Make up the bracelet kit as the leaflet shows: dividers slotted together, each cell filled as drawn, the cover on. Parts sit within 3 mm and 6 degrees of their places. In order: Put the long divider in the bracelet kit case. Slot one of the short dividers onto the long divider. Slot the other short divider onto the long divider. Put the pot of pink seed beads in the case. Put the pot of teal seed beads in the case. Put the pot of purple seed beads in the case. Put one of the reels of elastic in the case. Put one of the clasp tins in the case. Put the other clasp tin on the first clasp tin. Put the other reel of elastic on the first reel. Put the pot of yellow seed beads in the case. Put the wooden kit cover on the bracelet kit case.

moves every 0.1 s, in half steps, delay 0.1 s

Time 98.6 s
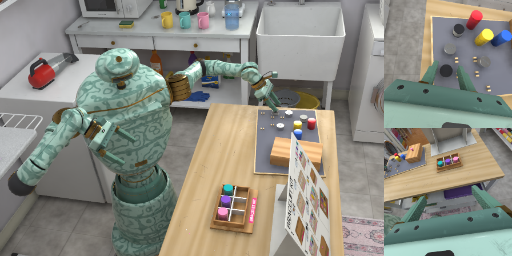C537 R420730521577562484477503403110e331737501 L574776638556579475459500409046e491748695

L503522499
L504514498
hold
hold
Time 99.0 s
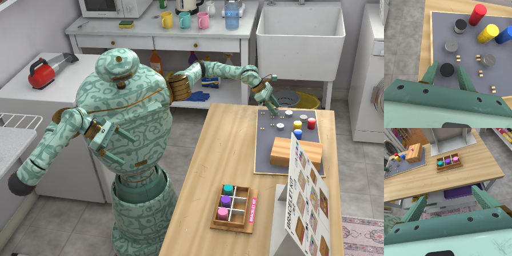C537 R420730521577562484477503403110e331737501 L574780638556579475459500409046e491750695

L503504499500500500460
L503504499500500500460
L504504500499500502465
hold
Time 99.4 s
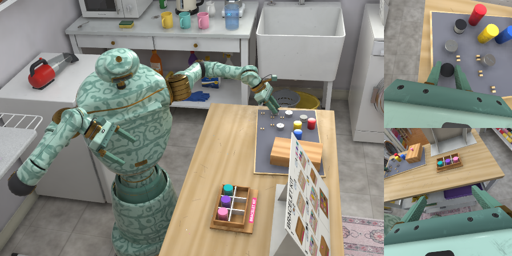C537 R420730521577562484477503403110e331737501 L574780638556579475459500409033e490750695

L503504499500500500500
hold
hold
hold
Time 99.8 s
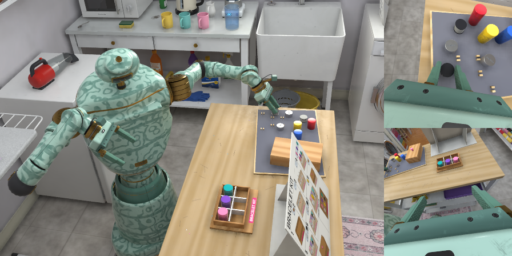C537 R420730521577562484477503403110e331737501 L574780638556579475459500409033e490750695

hold
hold
L504506500
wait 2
L503486499e485494506
L503466499e490486506
L504442498e495470509
L500428491500502500500e501464507
